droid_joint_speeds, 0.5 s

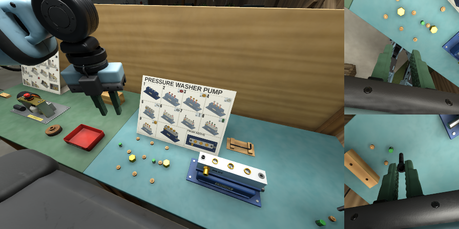R joints 127 74 -101 123 99 -93 -109, 376 -351 202, -3 1 -100, 38 92 0, 12. L joints 148 62 -103 125 117 -98 87, 351 277 314, 0 0 -100, 42 -91 0, 28. Torso joints 462. Base. Camera 156 28 545, 69 25 -68, 34 -94 0

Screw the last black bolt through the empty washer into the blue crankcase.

[-0.05, -0.62, 0.09, -0.05, 0.05, 0.09, -1.00, 1.00, 0.00, 0.00, 0.00, 0.00, 0.00, 0.00, 0.00, 0.74, -0.001, 0.000, 0.000, 0.000]
